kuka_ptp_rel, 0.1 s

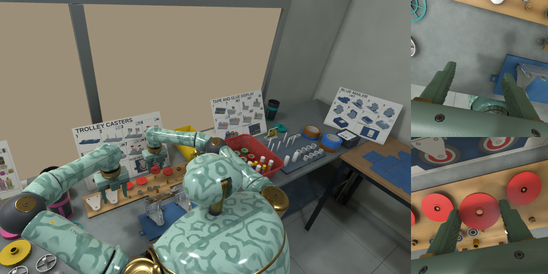R joints 114 2 -106 48 137 -101 76, 655 -45 70, 1 0 -100, -2 -100 0, 53. L joints 143 41 -116 110 146 -98 89, 488 192 168, -1 0 -100, -1 -100 0, 63. Torso joints 189. Base. Camera -184 315 926, 64 -50 -58, -55 -83 10

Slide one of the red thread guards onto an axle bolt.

R: PTP_REL {A1 3.17, A2 1.99, A3 -1.43, A4 5.24, A5 2.26, A6 0.41, A7 2.31}
R: GRIP(42.8)
L: PTP_REL {A1 -2.12, A2 -3.38, A3 0.47, A4 -3.75, A5 -0.63, A6 0.91, A7 -0.67}
